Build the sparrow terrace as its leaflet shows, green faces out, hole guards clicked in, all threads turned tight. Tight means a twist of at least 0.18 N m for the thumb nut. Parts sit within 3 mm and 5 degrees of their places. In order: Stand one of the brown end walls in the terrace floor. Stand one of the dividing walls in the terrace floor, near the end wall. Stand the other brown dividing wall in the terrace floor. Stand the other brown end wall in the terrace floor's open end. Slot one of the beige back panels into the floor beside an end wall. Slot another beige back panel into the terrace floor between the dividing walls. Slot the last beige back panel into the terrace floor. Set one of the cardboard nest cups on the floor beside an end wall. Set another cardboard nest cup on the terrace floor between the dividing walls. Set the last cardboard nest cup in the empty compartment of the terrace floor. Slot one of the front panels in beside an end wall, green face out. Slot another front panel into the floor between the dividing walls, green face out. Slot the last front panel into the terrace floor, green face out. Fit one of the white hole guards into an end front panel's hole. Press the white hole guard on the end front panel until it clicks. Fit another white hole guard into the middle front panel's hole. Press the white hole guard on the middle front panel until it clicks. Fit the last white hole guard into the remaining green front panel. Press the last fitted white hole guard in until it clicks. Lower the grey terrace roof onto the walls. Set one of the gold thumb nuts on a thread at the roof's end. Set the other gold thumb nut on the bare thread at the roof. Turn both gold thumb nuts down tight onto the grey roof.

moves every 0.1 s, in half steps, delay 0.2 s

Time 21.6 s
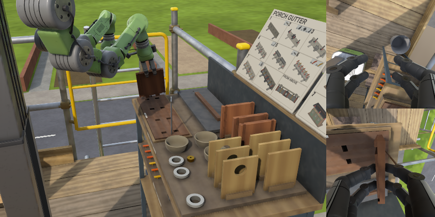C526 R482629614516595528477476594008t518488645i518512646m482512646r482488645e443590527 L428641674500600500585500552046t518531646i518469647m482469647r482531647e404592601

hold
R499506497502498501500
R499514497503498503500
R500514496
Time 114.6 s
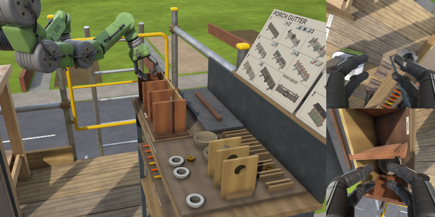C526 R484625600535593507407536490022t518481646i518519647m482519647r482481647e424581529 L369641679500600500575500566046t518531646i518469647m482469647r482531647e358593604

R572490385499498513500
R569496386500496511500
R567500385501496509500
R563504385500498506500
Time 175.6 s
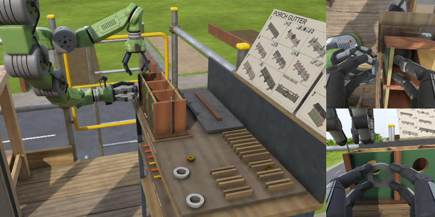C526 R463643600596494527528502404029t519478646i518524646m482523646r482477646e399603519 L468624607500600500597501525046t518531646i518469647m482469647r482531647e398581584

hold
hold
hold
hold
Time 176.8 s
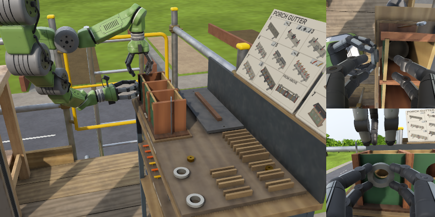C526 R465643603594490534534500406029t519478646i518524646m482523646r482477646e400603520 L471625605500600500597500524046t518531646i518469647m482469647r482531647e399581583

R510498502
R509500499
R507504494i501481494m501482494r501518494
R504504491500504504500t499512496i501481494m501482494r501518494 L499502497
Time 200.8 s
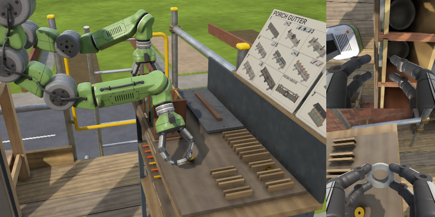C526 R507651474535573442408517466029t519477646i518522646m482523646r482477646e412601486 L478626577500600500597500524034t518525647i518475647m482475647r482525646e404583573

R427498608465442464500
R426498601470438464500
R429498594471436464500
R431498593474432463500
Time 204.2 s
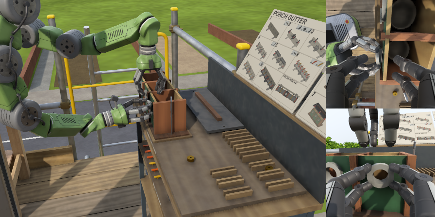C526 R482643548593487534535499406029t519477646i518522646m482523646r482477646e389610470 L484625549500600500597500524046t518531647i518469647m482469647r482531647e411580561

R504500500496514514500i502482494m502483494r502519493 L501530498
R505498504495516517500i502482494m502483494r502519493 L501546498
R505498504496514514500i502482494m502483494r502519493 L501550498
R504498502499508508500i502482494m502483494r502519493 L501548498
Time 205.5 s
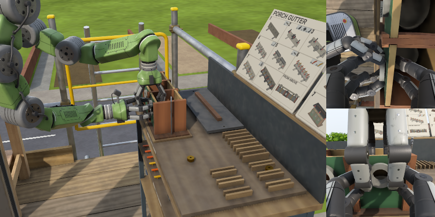C526 R483642548597499523523500403030t519477646i518523646m482523646r482477646e391608472 L484640549500600500597500524044t518530647i518470647m482470647r482530647e409587561

Rt500501500i500499500m500499500r500501500 L504500500t500495500i500506500m500505500r500494500
R500500500r500501500 L504500500t500495500i500506500m500505500r500494500
Lt500495500i500506500m500505500r500494500
L503500499t500495500i500506500m500505500r500494500
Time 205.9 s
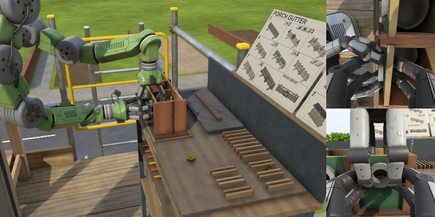C526 R483642548597499523523500403032t519476646i518524647m482525646r482476646e391608472 L485640549500600500597500524031t518524647i518476647m482475647r482523647e409586561

Ri500497499m500497499r500502499 L503500499t500495500i500506500m500505500r500499500
Rt500495499i500504499m500503499r500495499 L503500499t500501500i500506499m500505500r500500499
Rt500488500i500511500m500510500r500489500 L503500499i500507499m500505500
Rt499487500i500513500m500512500r500487500 L503500499i500507500m500505500
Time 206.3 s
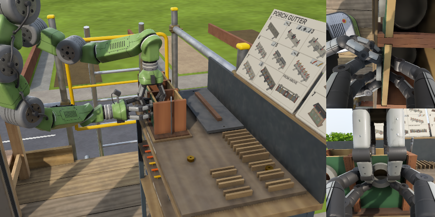C526 R483643548597499523523500403034t519475646i518525646m482525646r482475646e391608472 L486640549500600500597500524020t518519647i518483647m482482647r482520647e410586561

Rt499492500i500509500r500491500 L503502499i500505500m500505500
Rt500499500i500503500m500504500r500495500 L503502499i500500499m500506500
Rm500500501r500500501 L503502499t500498499i500504498m500502499r500499500
L504502500t501482493i500527486m500525487r500475490
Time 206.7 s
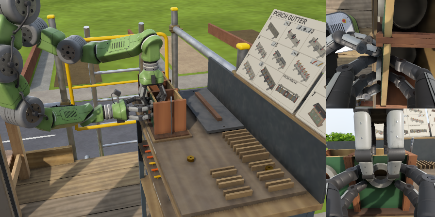C526 R483642548597499523523500403057t518463646i518536646m482536646r482464646e391608472 L486640549500600500597500524019t518521647i518487648m482486647r482520646e411586561

Lt501466482i500546468m500543468r500456472
Ri500499500m500499500r500501500 Lt500460473i500553450m500552451r500447455
Rr500501500 Li500552451m500550454r500449456
L502500501i500551452m500549455r500449457
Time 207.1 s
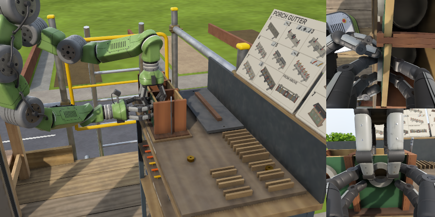C526 R483642548597499523523500403055t519465646i518535646m482535647r482464647e391608472 L486641549500600500597501524010t518516645i518490645m482490645r482516645e411585561

hold
Lt501463475
Lt501480490i500532481m500530482r500469483
Lt501501500i500501500m500501500r500499500
Lt501502500i500499500m500499500r500501500
Lt501502500i500499500m500499500
Lt501502500i500499499m500499499r500501499
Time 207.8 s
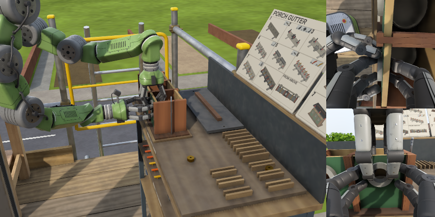C526 R483642548597499523523500403054t519465646i518535646m482535647r482465647e391608472 L486641549500600500597501524010t516515644i518489646m482489645r482517645e411585561

Lt500503500i500499499m500499499r500502499
Lt501508501i500490500m500490500r500507501
Lt501508502i500487501m500487501
L501500498t501505501m500489501
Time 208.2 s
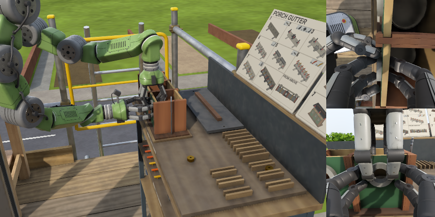C526 R483642548597499523523500403054t519465646i518535646m482535647r482465647e391608472 L486641549500600500597500524018t517519645i518486646m482486645r482519645e411586561

Lt500500501i500495500m500495501
Li500499500
Lt500499501
L499484497t500501500
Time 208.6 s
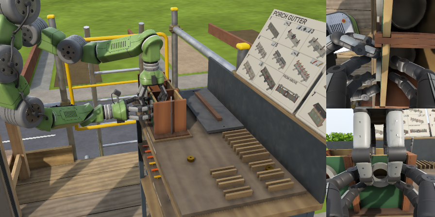C526 R483642548597499523523500403054t519465646i518535646m482535647r482465647e391608472 L486641549500600500597500524034t518525646i518475646m482474646r482525646e411585561

L497456497
L494436498496500498500
L493432501490500498500
R487500495501502503500t500505500i500495500m500495500r500505500 L486440514476498496500
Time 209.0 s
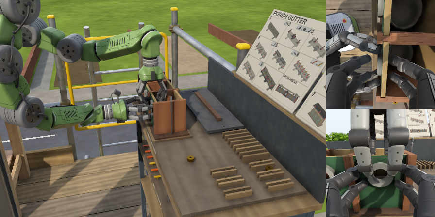C526 R483642548597499523523500403054t519465646i518535646m482535647r482465647e391608472 L486634549500600499597500524035t518525646i518475646m482474647r482525646e411584561

R461500490504504506500t500510500 L478454532454494492500
R453494487512514518500t500504500m500495500r500505500 L459468557453492487500
R463482489522528535500t500504500i500495500m500495500r500505500e510476498 L436472582471488486500
R478470491529538549500t500502500i500495500m500495500r500505500 L422476595494486489500
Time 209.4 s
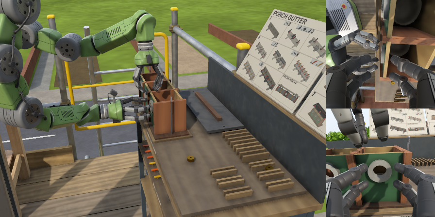C526 R477642546598504519519505402043t519472646i518531646m482531647r482469647e392607469 L481622555508596474596499528035t518526646i518475646m482474647r482525646e403587571

R488464488533542557500t500503500 L418480598512486492500
R497458486534544559500t500509498i500488497m500487497r500513497 L419484596524486495500
R502452484534544559500t500501500i500499500m500499500r500501500 L419484596529486497500e419490501
R507446483534542559500 L420486594533488499500e419476497
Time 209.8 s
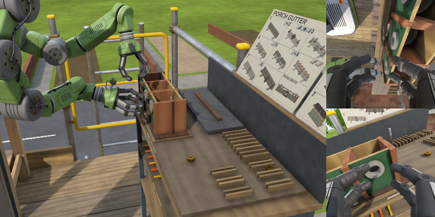C526 R473637544594535499489526404036t519474646i518526646m482526647r482474647e393603471 L466618573518595476593491536035t518526646i518475646m482474647r482525646e390592576

R510444482536540560500 L420486594534488501500e427476494
R513442479538538559500i500502501 L429486583531488504500
R514444476539538557500 L446488562524490506500
R515444474540536555500 L469494539516494504500
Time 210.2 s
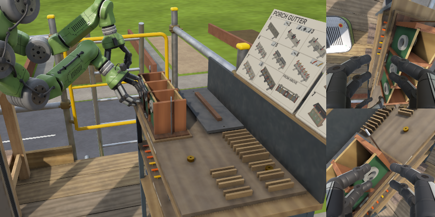C526 R474627540567573488449535421034t519475646i518525646m482525647r482475646e395597480 L449614594521598499589481542035t518526646i518475646m482474647r482525646e372589575

R515448474541534554500 L489498517
R513454475537530548500 L498500504
R508464480527522535500
R505478487518512520500
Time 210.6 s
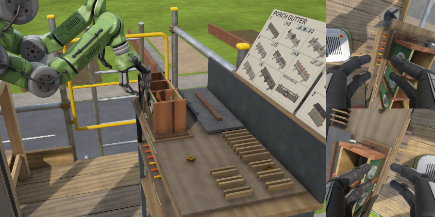C526 R476615535528596503417526450035t519475646i518526647m482526647r482475647e405588488 L443612601519598509588479543035t518526646i518475646m482474647r482525646e367588575

L499500497
R499498497501502503500
hold
hold
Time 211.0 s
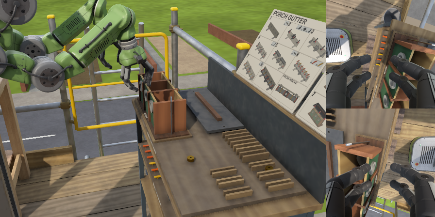C526 R476612534519598510412521457035t519475646i518526647m482526647r482475647e407585489 L443613601519598509588479543035t518526646i518475646m482474647r482525646e367587575

B503502497
B511508490
B523517480
B535525471
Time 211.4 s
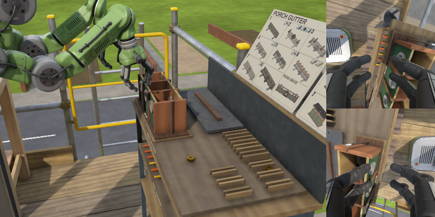C526 R476612534519598509412521458035t519475646i518526647m482526647r482475647e407585489 L444612601519598509588479542035t518526646i518475646m482474647r482525646e367587575

B544531463
B549534459
B549535459
B545531462
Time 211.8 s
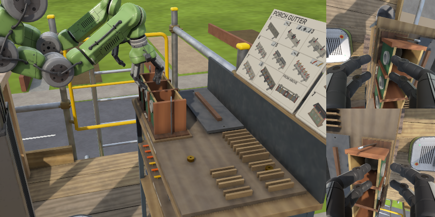C526 R487612539520598507408521466035t519475646i518526647m482526647r482475647e413585499 L461613609520598507592479534035t518526646i518475646m482474647r482525646e380587588

B537526467
B528519476
B516511486
hold
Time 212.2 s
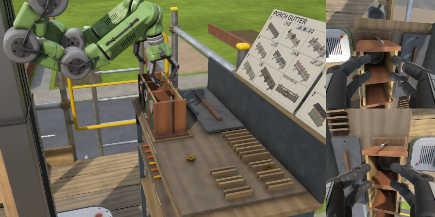C526 R501613545520598505405521476035t519475646i518526647m482526647r482475647e422585513 L482613618520598505595480524035t518526646i518475646m482474647r482525646e399587605

hold
hold
hold
R504502502
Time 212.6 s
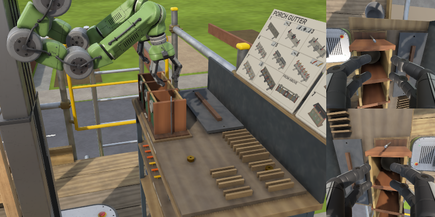C526 R501612544521598505405521478035t519475646i518526647m482526647r482475647e424585516 L484612617520598505595479523035t518526646i518475646m482474647r482525646e403587608

hold
hold
hold
hold
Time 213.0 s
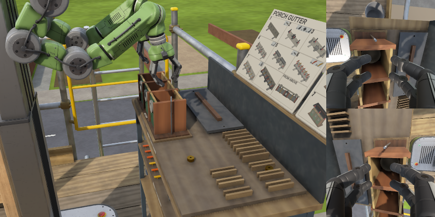C526 R502613545520598505405521477035t519475646i518526647m482526647r482475647e425585516 L485613618520598504595479523035t518526646i518475646m482474647r482525646e404587608

hold
R525506508 L526506500500500500500
R560520518499500502500 L562520506499500502500
R590536529500500504500 L595534511498500504500
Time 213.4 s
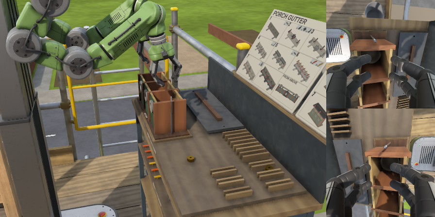C526 R503613545520598505405521477035t519475646i518526647m482526647r482475647e427585517 L486613618520598504595479523035t518526646i518475646m482474647r482525646e406588609

R607546536500500504500 L611544514498500504500
R613548536500500504500 L616548513498500504500
R607548534498500504500 L612550512498500504500
R602550531498500504500 L608550512498500504500
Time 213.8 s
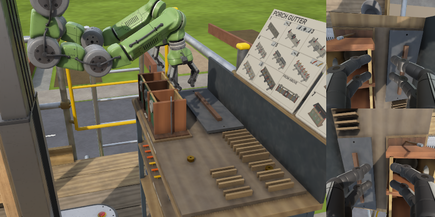C526 R521621551517599504404517477035t519475646i518526647m482526647r482475647e440585522 L505621620517599504596483523035t518526646i518475646m482474647r482525646e420588610

R599552532501498503500 L603550512498498504500
R595558531500498504500 L599556511498498504500
R586564527498500506500 L589564511498500504500
R556562517498500504500 L558564507498500504500
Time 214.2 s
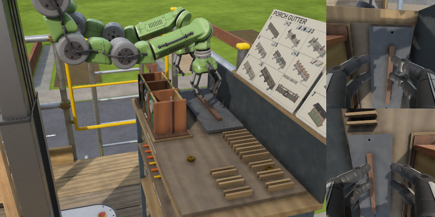C526 R546634559510599503403511476035t519475646i518526647m482526647r482475647e467579531 L531634623510599502597490523035t518526646i518475646m482474647r482525646e448581613

R525554508501500503500 L527554503499500502500
R502532501 L504530500500500500500
L494506498
R493498497
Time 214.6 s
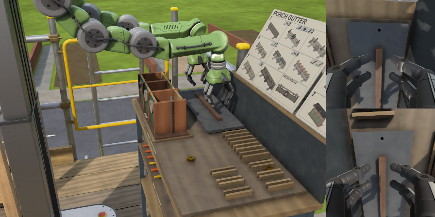C526 R555646562506600502403506476035t519475646i518526647m482526647r482475647e477573534 L540646624506600502597493523035t518526646i518475646m482474647r482525646e457575614

L494498500
R498500499
hold
hold
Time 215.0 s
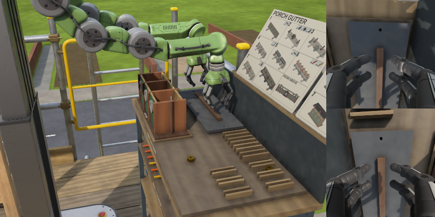C526 R554646561507600502403508476035t519475646i518526647m482526647r482475647e477574534 L539646624507600502597493523035t518526646i518475646m482474647r482525646e457575614

R497500501 L496500500
R496500500 L496500500
hold
hold
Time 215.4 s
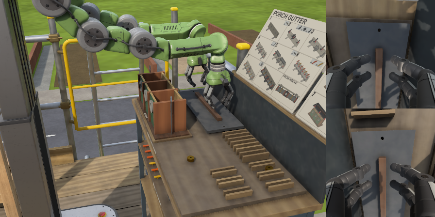C526 R555646562507600502403508476035t519475646i518526647m482526647r482475647e477574534 L539646624507600502597493523035t518526646i518475646m482474647r482525646e458575615

hold
hold
R498502499 L496502500
R496512498e507506503 L496512500e506508500
R494526498e506522502 L496526498e506522500
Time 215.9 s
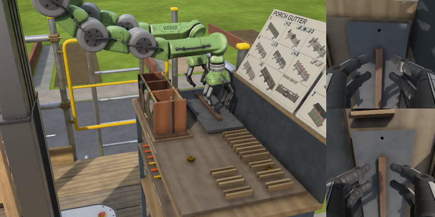C526 R555646562507600502403508476035t519475646i518526647m482526647r482475647e477574534 L539646624507600502597493523035t518526646i518475646m482474647r482525646e458575615

R494536498e506532502 L496534498e506530500
R498530499e507528503 L498528499e506528500
R498516499e506514502 L497516501e506518502
Re506502502 Le506502502
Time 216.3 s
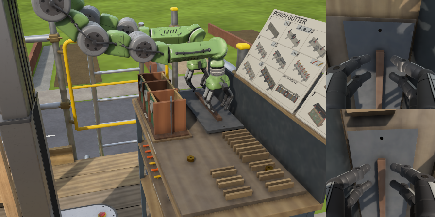C526 R554653562507600502403508476035t519475646i518526647m482526647r482475647e477580534 L539653624507600502597493523035t518526646i518475646m482474647r482525646e458582615

R494496500
hold
L494498498
hold
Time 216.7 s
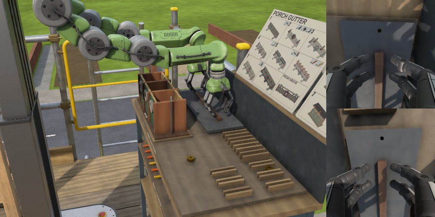C526 R555654562507600502403508476035t519475646i518526647m482526647r482475647e477581534 L540654624507600502597493523035t518526646i518475646m482474647r482525646e458583615

R497512497 L496512498
R497530497497500501500 L496528498
R497538497 L496534498
R498530499 L496532498500498500500
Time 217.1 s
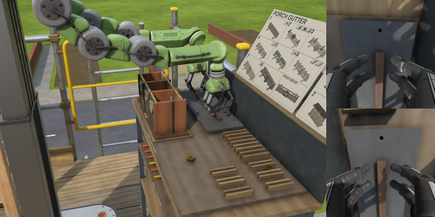C526 R555655562507600502403508476035t519475646i518526647m482526647r482475647e477581534 L539655624507600502597493523035t518526646i518475646m482474647r482525646e458583615

R496520500 L496520500
Rt500501500i500498500m500498500r500502500 Lt500499500i500501500m500502500r500499500
Rt500504500i500495500m500495500r500505500 Lt500496500i500504500m500505500r500496500
Ri500495500 Li500504500
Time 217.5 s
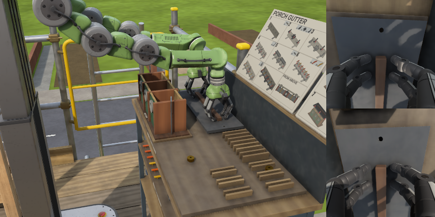C526 R555661562507600501403507476035t519475646i518525647m482526646r482475647e479580535 L539661624507600502597493524035t518526646i518475646m482475646r482525646e459582615

R496504498t500504500i500495500m500496500r500505500 L498502499t500496500i500504500m500504500r500496500
Rt500504500i500495500m500496500r500505500 Lt500496500i500504500m500504500r500496500
Rt500504500i500495500m500496500r500505500 Lt500496500i500504500m500504500r500496500
Rt500499500i500496500m500496500r500500499 Lt500496500i500504500m500504500r500496500
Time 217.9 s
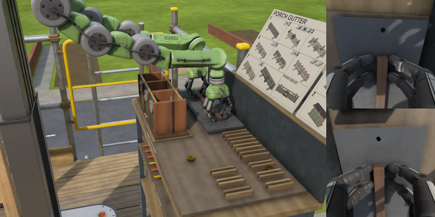C526 R554661561507600501403507476026t519479646i518521646m482522646r482479647e479580535 L539661624507600502597493524027t518522646i518479646m482479646r482521646e459582615

Ri500496500m500496500 Lt500501500i500504500m500504500r500501500
Ri500496500 Li500504500m500504500
Ri500496500m500497500 Li500504501m500504501
Ri500496500m500497500r500499500 Li500504501m500504501
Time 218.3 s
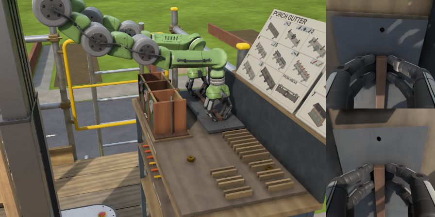C526 R555661562507600501403507476021t519479646i518516646m482518646r482480646e479580535 L539661624507600502597493524020t518519647i518483646m482483646r482519647e460582615

Ri500496500m500497500 Li500504500m500504500
Ri500496500m500497501 Li500505500m500505500
Ri500501500m500497501 Li500501500m500503500
Rm500497500 Lt500486495i500519491m500519491r500480492
